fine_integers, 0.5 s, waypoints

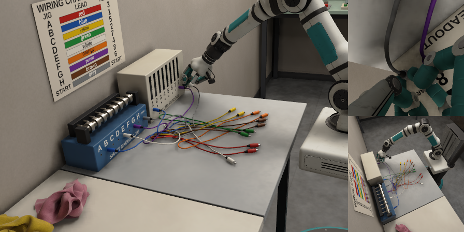R 745 -134 51, 61 15 -78, 78 1 62, 17, tips 0 28 100, 26 -8 108, 11 0 138, -11 0 138, -26 -9 108. Camera -70 1227 666, 50 -75 -43, -85 -52 -8
74475,-13366,5063,18242,19339,7882,1733,0,2794,9981,2555,-786,10816,1135,4,13809,-1070,-4,13768,-2616,-871,10829

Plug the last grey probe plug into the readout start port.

75480,-13263,5247,16422,18882,6410,233,0,2785,9989,2565,-794,10832,-581,236,13247,605,266,13257,-2599,-858,10884
